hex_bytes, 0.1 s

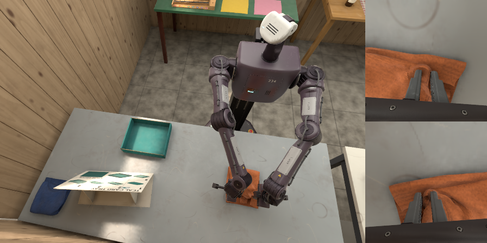R 243 1195 189, 16 98 12, 16 -14 98, 15. L 376 1195 166, -11 98 16, -18 14 -97, 15. Base. Camera 1231, -2 88 47, 100 3 0

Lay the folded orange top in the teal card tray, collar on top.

7F67D77E281980C7FED207F182C7E27C480180AD1A800800800
